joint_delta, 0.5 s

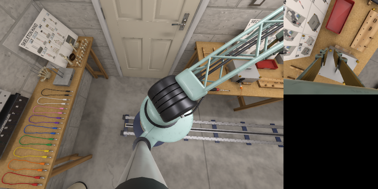R joints 107 60 67 0 54 -165, -253 -943 948, 1 1 -100, -84 54 0, 26. Torso joints 224. Base. Head -45 69. Camera 20 170 1628, 26 -26 -93, -71 -71 0

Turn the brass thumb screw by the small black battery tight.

R498500513495478479500 B500500500
